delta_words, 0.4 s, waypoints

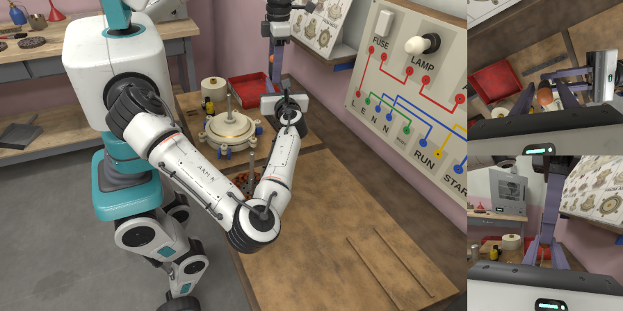R 117 449 844, -9 6 99, 100 0 9, 27. L 117 425 847, 0 100 0, 8 0 -100, 56. Base. Camera 649, -2 67 74, 100 2 0

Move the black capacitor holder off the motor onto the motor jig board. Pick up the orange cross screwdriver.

R right 0 tipaway 0 close 26 L right 0 tipaway 0 close 56 B500500500
